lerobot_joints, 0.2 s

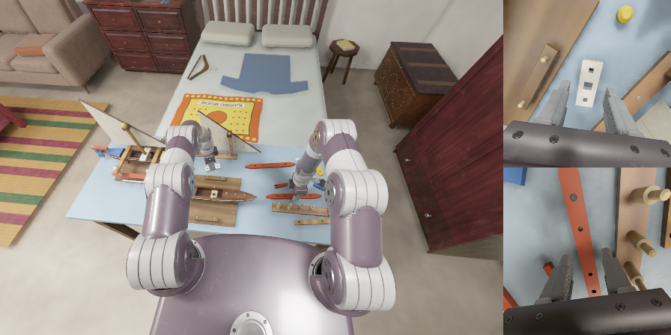R joints -4 62 24 86 1 10 -93, 439 -162 44, -1 0 -100, -99 -10 1, 42. L joints 8 82 10 50 0 38 -75, 568 262 45, 0 0 -100, 92 39 0, 48. Torso joints 832. Base. Head 5 57. Camera 14 7 914, 53 5 -84, 9 -100 0
{"right_j1.pos": -3.9, "right_j2.pos": 61.6, "right_j3.pos": 23.6, "right_j4.pos": 85.5, "right_j5.pos": 0.9, "right_j6.pos": 9.5, "right_j7.pos": -92.8, "right_grip.pos": 45, "left_j1.pos": 8.2, "left_j2.pos": 81.7, "left_j3.pos": 9.9, "left_j4.pos": 49.9, "left_j5.pos": -0.1, "left_j6.pos": 38.5, "left_j7.pos": -75.3, "left_grip.pos": 51, "t1.pos": 832.1, "forward.pos": 0.0, "left.pos": 0.0, "turn_left.pos": 0.0, "pan.pos": 5.0, "tilt.pos": 57.4}

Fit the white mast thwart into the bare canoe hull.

{"right_j1.pos": -3.9, "right_j2.pos": 61.6, "right_j3.pos": 23.6, "right_j4.pos": 85.5, "right_j5.pos": 0.9, "right_j6.pos": 9.6, "right_j7.pos": -92.7, "right_grip.pos": 45, "left_j1.pos": 8.2, "left_j2.pos": 82.8, "left_j3.pos": 9.5, "left_j4.pos": 48.9, "left_j5.pos": -0.1, "left_j6.pos": 38.8, "left_j7.pos": -75.0, "left_grip.pos": 51, "t1.pos": 832.0, "forward.pos": 0.0, "left.pos": 0.0, "turn_left.pos": 0.0, "pan.pos": 5.0, "tilt.pos": 57.4}
